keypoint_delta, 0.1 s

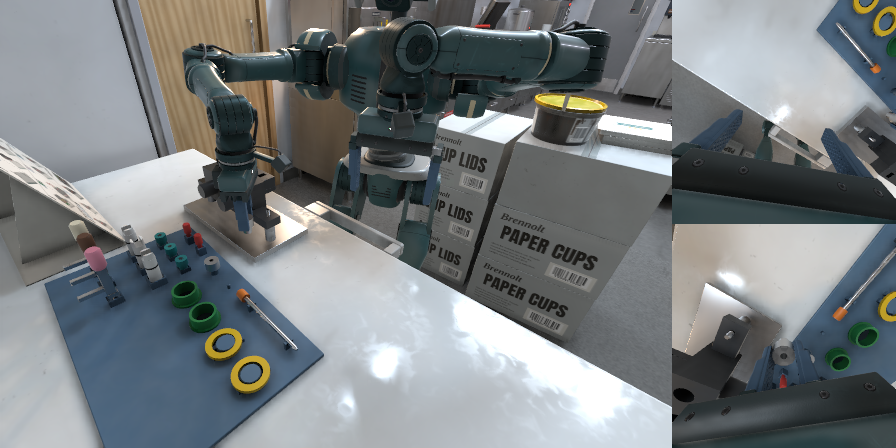R -174 380 568, -1 100 0, 2 0 -100, 27. L 94 264 493, 0 100 0, -94 0 34, 110. Base. Camera 498, 1 56 83, 100 -2 0

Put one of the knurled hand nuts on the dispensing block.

R514475537499501475504501530
